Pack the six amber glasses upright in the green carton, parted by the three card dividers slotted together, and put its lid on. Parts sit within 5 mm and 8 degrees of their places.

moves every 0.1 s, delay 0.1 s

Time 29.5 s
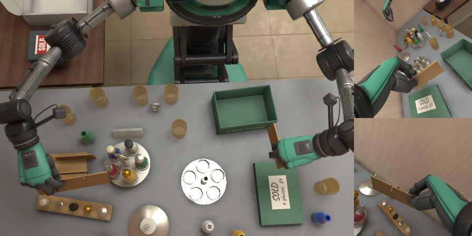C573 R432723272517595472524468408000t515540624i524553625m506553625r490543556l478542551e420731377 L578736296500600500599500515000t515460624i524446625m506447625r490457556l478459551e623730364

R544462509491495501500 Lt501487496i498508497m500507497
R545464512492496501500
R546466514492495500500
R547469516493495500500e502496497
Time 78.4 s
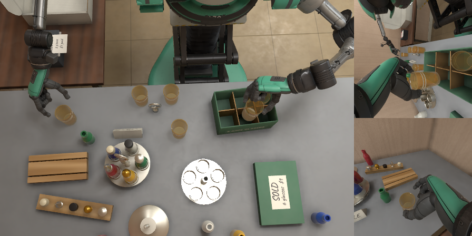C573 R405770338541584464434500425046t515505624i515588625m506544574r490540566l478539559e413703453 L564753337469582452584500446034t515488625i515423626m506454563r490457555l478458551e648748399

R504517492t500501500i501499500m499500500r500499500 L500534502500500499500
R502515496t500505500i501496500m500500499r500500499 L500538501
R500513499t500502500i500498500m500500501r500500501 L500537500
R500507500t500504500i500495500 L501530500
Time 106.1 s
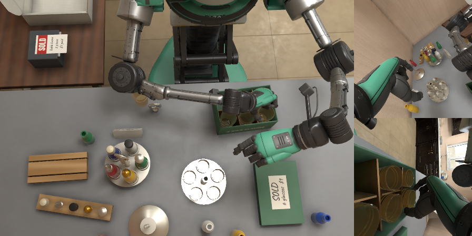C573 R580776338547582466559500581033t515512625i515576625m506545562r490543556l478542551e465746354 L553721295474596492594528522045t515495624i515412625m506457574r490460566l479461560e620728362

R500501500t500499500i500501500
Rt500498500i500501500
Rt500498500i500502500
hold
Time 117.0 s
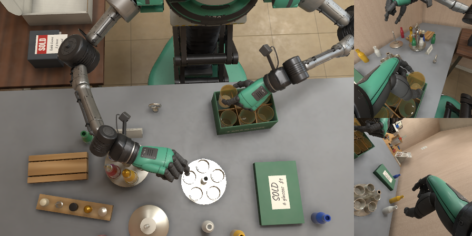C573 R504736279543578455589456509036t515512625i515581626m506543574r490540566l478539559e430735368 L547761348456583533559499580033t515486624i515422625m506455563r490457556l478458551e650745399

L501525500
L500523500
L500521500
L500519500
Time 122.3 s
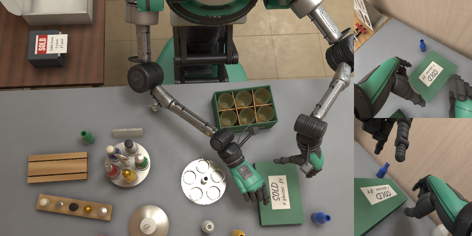C573 R570777269533581451545441433036t515512625i515581626m506543574r490540566l478539559e478763363 L596765286467593485407472525071t515512623i516394624m506457574r490460566l478461559e629735369

L504530479504482497500
L503527481504484497500
L501521485503487498500
L501515490501491499500
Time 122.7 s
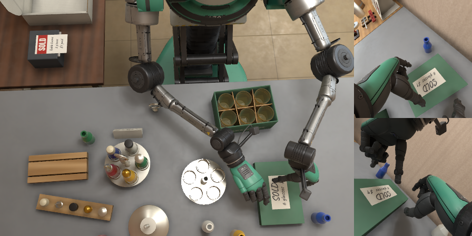C573 R570777269533581451545441433036t515512625i515581626m506543574r490540566l478539559e478763363 L598777278475595484403475500071t515512623i516394624m506457574r490460566l478461559e617736363

L501507496500495499500
L501502499
hold
hold
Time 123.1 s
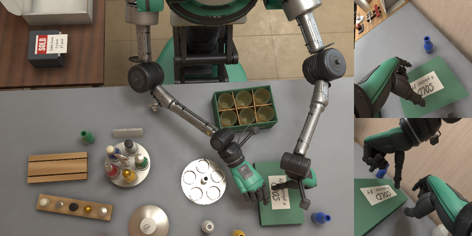C573 R570777269533581451545441433036t515512625i515581626m506543574r490540566l478539559e478763363 L598780276477596483403476494071t515512623i516394624m506457574r490460566l478461559e615736362

hold
hold
L499493505499504501500t500495501i499505501
L498486509498508501500t500490501i499511501
L498478515497513502500t500488501i500512501e527496512
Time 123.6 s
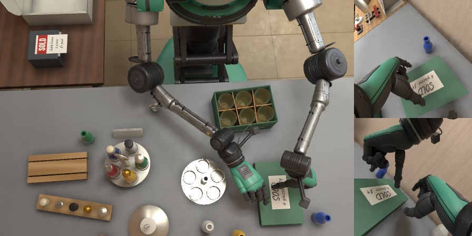C573 R570777269533581451545441433036t515512625i515581626m506543574r490540566l478539559e478763363 L598777277475595483403475499063t515507624i515400625m506457574r490460566l478461559e618737363

L498472519496516502500t500487500i500513500
L497468522496518503500t500488500i500513500
L495468524496519503500t500490500i500506500
L494469525496520503500i500505500
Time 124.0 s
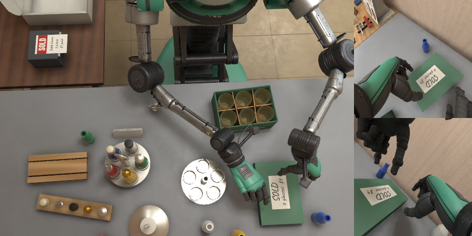C573 R570777269533581451545441433036t515512625i515581626m506543574r490540566l478539559e478763363 L596766286468593484407472524041t515492624i515416625m506457574r490460566l478461559e630735370

L493471525495520503500t500496500i500504500
L492472526495520503500t500499500i500502500
L490473527496520503500t500497500i500504500
L489474528496519503500t499500500i500499500
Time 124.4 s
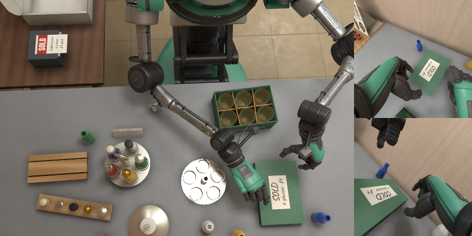C573 R570777269533581451545441433036t515512625i515581626m506543574r490540566l478539559e478763363 L592754297461591488419472551036t515488624i515419625m506457574r490460566l478461559e640734378

L488476528496519503500t500501500i500499500e518493518
L487478529496519503500t500501500
L486479530496520503500
L485481531496520503500
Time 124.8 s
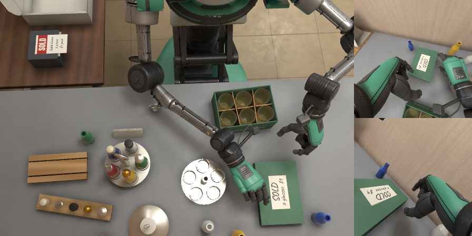C573 R570777269533581451545441433036t515512625i515581626m506543574r490540566l478539559e478763363 L586745309455589494436473572036t515489624i515418625m506457574r490460566l478461559e646732385

L484482530495520503500
L483485530495519503500
L481487531496519503500
L480489531496519503500
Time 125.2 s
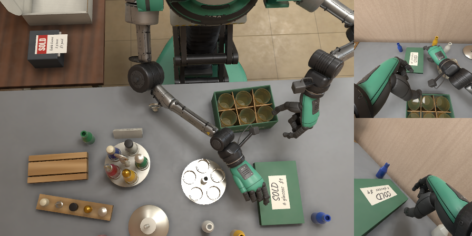C573 R570777269533581451545441433036t515512625i515581626m506543574r490540566l478539559e478763363 L578739322451587501460476588036t515489624i515418625m506457574r490460566l478461559e651731392

L479492531496520503500
L479495531496520503500e509497515
L478498531496520503500
L477502529495519503500
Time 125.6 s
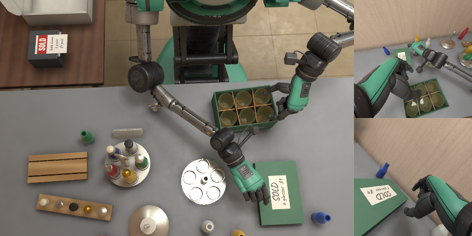C573 R570777269533581451545441433036t515512625i515581626m506543574r490540566l478539559e478763363 L569737335449585510487481597036t515489624i515418625m506457574r490460566l478461559e654730397

L476507528495519503500
L475512525496519503500
L476517523496520503500
L477523518496520503500
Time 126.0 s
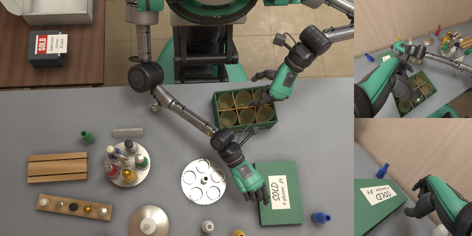C573 R570777269533581451545441433036t515512625i515581626m506543574r490540566l478539559e478763363 L559741345450584518514487598036t515489624i515418625m506457574r490460566l478461559e655732401

L479527514495519503500
L481531509495519503500
L483533504495519503500
L486535499496518503500
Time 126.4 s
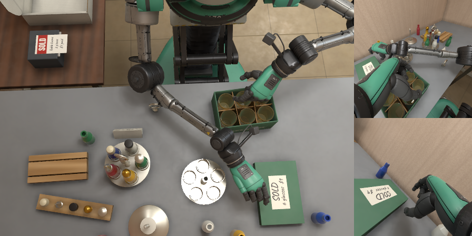C573 R570777269533581451545441433036t515512625i515581626m506543574r490540566l478539559e478763363 L551753350452584527541495591036t515489624i515418625m506457574r490460566l478461559e654739402

L488533497496517503500
L492526497497513502500
L495518498497509501500
L498509499
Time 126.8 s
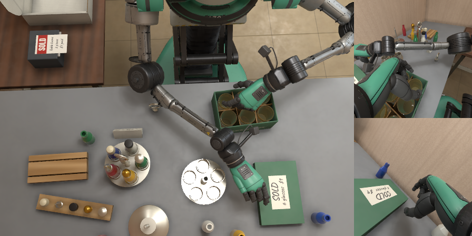C573 R570777269533581451545441433036t515512625i515581626m506543574r490540566l478539559e478763363 L548764349456584532558500581036t515489624i515418625m506457574r490460566l478461559e651745401

L499503500
L500500500500500500500
hold
L500499500
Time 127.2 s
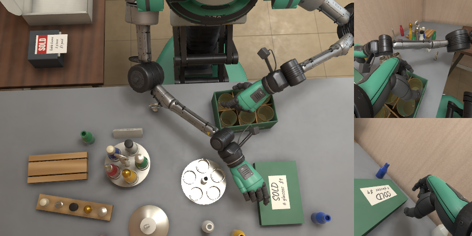C573 R570777269533581451545441433036t515512625i515581626m506543574r490540566l478539559e478763363 L548765349456584532559500580036t515489624i515418625m506457574r490460566l478461559e651745401

hold
hold
L500507499t500497500i500503500
L500515498t501493500i501507500m500500499r500500499l501500499
L500519497t500498500i500502500m500500501r500500501l500500501
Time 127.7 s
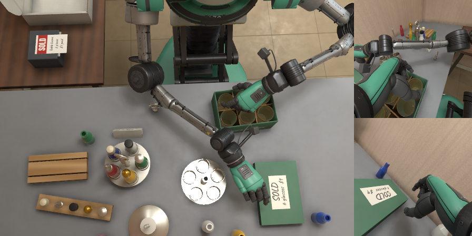C573 R570777269533581451545441433036t515512625i515581626m506543574r490540566l478539559e478763363 L548767349456584532559500581034t515487624i515419625m506457574r490460566l478461559e650746401

L500517498t500501500i500499500
L500513499m500500501r500500501
L500510500
L500509500
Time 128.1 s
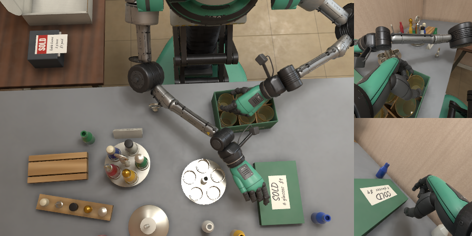C573 R570777269533581451545441433036t515512625i515581626m506543574r490540566l478539559e478763363 L548773348456584532559500580033t515487625i515420625m506457574r490460566l478461560e650748402

L500508500e501499500
L500507500
L500507500
L500505500500500499500
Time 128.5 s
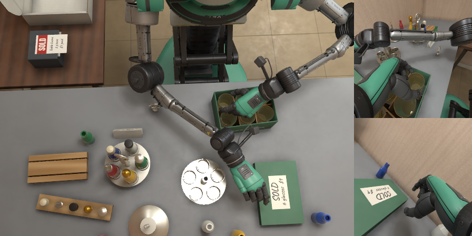C573 R570777269533581451545441433036t515512625i515581626m506543574r490540566l478539559e478764363 L548776348456584532559500581035t517488625i515420625m506457574r490460566l478461560e650748403

Li500503500
L500504501i500505500
Lt497499500i500501500
Lt497494500i500504500m500500499r500500499l501500499
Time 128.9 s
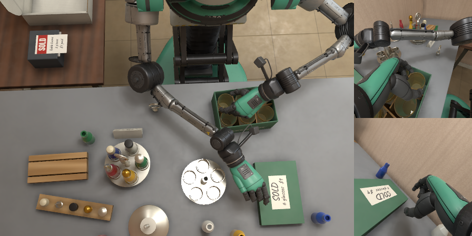C573 R570777269533581451545441433036t515512625i515581626m506543574r490540566l478539559e478764363 L548776348456584532559500580034t518488624i515420625m506457574r490460566l478461560e650748402

Lt497489499i500508499m500500497r500500497l501500497
Lt497487499i500512499
Lm500500497r500500497
Lm500500497r500500497l500500498
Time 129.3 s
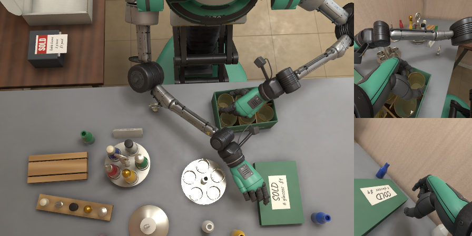C573 R570777269533581451545441433036t515512625i515581626m506543574r490540566l478539559e478764363 L548776348456584532559500580032t519486624i515421625m506457572r490460564l479461557e650748402

Lm500500497r500500497l501500498
hold
Lm500500497r500500497l500499498
Lt497491499i501509499r500500498l500500498
Lt499497500i500503500m501500500r499500500l500501500
Lt500501500i500499500m500500502r500500502l500500501
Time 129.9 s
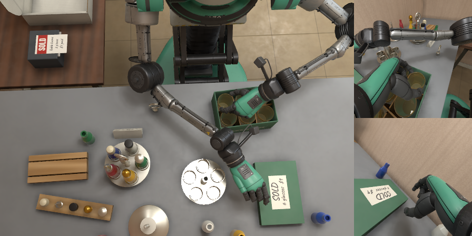C573 R570777269533581451545441433036t515512625i515581626m506543574r490540566l478539559e478764363 L548776348456584532559500580032t519486625i515421625m506456567r491460559l479460554e650748402

Lt500502500i500499500l500500502
Lt499502500i500498500
hold
Lt498502500i499498500
